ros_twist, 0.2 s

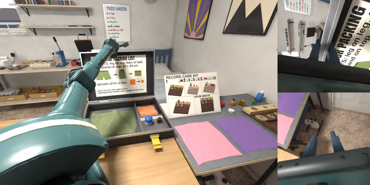R 444 -243 1070, 67 1 -75, 0 -100 -2, 36. L 513 852 1199, 47 84 -26, -13 -23 -96, 20. Base. Head 50 28. Camera 89 71 1338, 57 68 -47, 77 -64 0

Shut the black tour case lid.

right_twist: {linear: {x: 0.000, y: 0.000, z: 0.000}, angular: {x: 0.00, y: 0.00, z: 0.00}}
right_gripper: {position: 0.036}
left_twist: {linear: {x: -0.024, y: -0.041, z: 0.010}, angular: {x: 0.00, y: 0.00, z: 0.00}}
left_gripper: {position: 0.016}
cmd_vel: {linear: {x: 0.000, y: 0.000}, angular: {z: 0.00}}
head: {pan: 0.00, tilt: 0.00}
